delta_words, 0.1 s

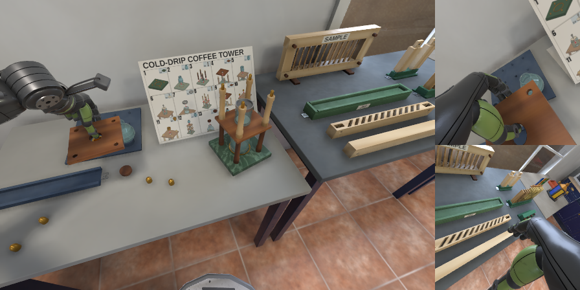R 533 212 410, 1 100 -1, 66 0 75, 96, tips 15 -12 123, 21 106 124, 4 106 125, -13 107 122, -28 104 102. L -345 389 409, 0 100 0, 39 0 -92, 46, tips 15 -16 124, 24 -78 125, 6 -78 125, -10 -43 56, -22 -42 51. Base. Camera 1303, 0 75 66, 100 0 0

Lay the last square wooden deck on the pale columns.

R right 0 tipaway 0t500500500 L right 49 up 21 away 13 ccw 1 close 15t501485498i499508499m500507499r500500500l500500500 B500500500
